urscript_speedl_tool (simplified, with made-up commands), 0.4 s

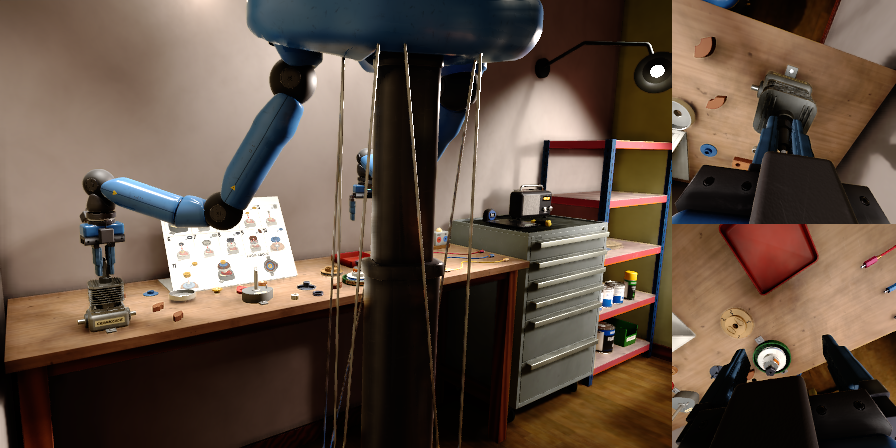R 117 250 1808, 0 100 0, 97 0 23, 94. L -596 313 1203, 0 100 0, -77 0 -64, 18. Base. Camera 464, 0 15 99, 100 -1 0

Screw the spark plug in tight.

right: speedl(in_tool([0.000, 0.000, 0.000, 0.00, 0.00, 0.00]), a=5)
right: rq_move(0)
left: speedl(in_tool([0.000, 0.000, 0.000, 0.01, 0.00, 1.23]), a=5)
left: rq_move(255)
set_base([0.000, 0.000, 0.000])
